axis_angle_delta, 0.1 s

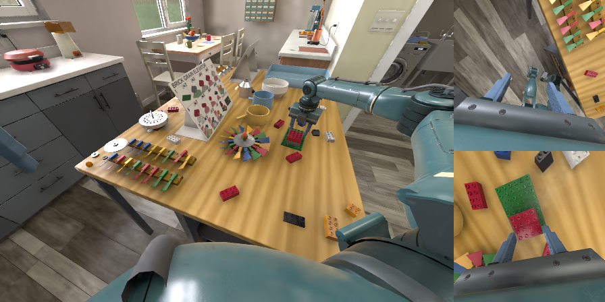R 531 -528 884, 10 -14 -98, -84 -55 0, 56. L 356 247 1122, 1 2 -100, 10 -100 -2, 73. Base. Head -20 44. Camera 107 -28 1299, 68 -25 -69, -34 -94 0

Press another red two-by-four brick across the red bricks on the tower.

right position: -2.8 2.2 0.3; rotation: 0.01 0.03 -1.00 8.8
left position: 0.0 0.0 -0.1
base: 0.0 0.0 0.0
head: 0.1 0.0
